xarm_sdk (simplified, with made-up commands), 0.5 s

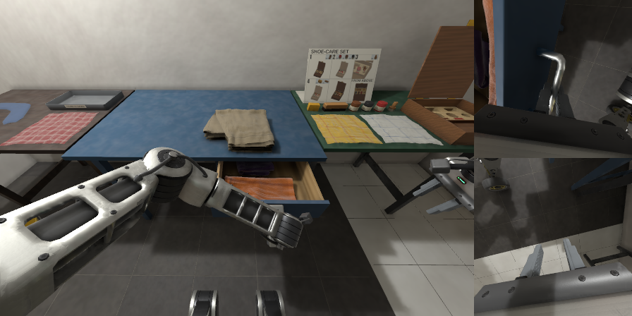R 337 -511 863, 9 0 -100, 100 0 9, 40. L 355 -113 689, 46 0 -89, -89 0 -46, 12. Base. Head 0 45. Camera 120 0 1245, 71 0 -71, 0 -100 0
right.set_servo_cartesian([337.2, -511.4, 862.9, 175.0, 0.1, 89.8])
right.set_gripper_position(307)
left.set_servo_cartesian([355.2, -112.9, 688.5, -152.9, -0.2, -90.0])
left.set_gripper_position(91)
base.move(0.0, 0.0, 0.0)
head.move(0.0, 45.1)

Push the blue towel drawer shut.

right.set_servo_cartesian([337.9, -511.7, 862.3, 175.1, 0.1, 89.8])
left.set_servo_cartesian([401.8, -113.1, 687.3, -149.1, -0.2, -90.0])
left.set_gripper_position(1)
base.move(-0.2, 0.0, 0.0)
head.move(0.0, 45.0)
